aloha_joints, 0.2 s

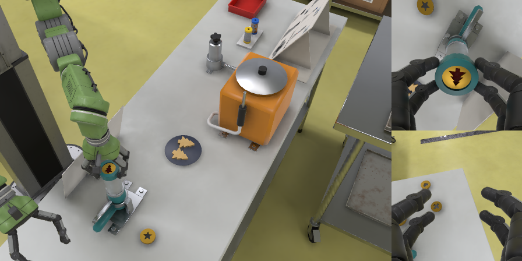R joints 15 -14 76 62 35 -86 105, 668 -308 275, 79 -3 -61, -5 -100 0, 66, tips 18 -41 147, 18 41 147, -18 41 147, -18 -41 146. L joints -26 35 61 12 126 139 -168, 586 -49 227, 0 1 -100, -78 -63 0, 46, tips 19 31 146, 18 -31 147, -18 -31 147, -18 31 146. Torso joints 765. Base. Camera 1144 -365 1187, -38 48 -80, 78 62 0
[-0.457, 0.612, 1.072, 0.209, 2.204, 2.428, -2.939, 0.37, 0.019, 0.031, 0.146, 0.018, -0.031, 0.147, -0.018, -0.031, 0.147, -0.018, 0.031, 0.146, 0.253, -0.238, 1.320, 1.081, 0.610, -1.503, 1.832, 0.52, 0.018, -0.041, 0.147, 0.018, 0.041, 0.147, -0.018, 0.041, 0.147, -0.018, -0.041, 0.146, 0.765, 0.000, 0.000, 0.000]

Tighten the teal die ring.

[-0.457, 0.612, 1.072, 0.209, 2.204, 2.428, -2.939, 0.45, 0.019, 0.036, 0.146, 0.018, -0.037, 0.147, -0.018, -0.036, 0.147, -0.018, 0.036, 0.146, 0.253, -0.238, 1.320, 1.081, 0.609, -1.504, 1.832, 0.53, 0.018, -0.041, 0.147, 0.018, 0.041, 0.147, -0.018, 0.041, 0.147, -0.018, -0.041, 0.146, 0.765, 0.000, 0.000, 0.000]
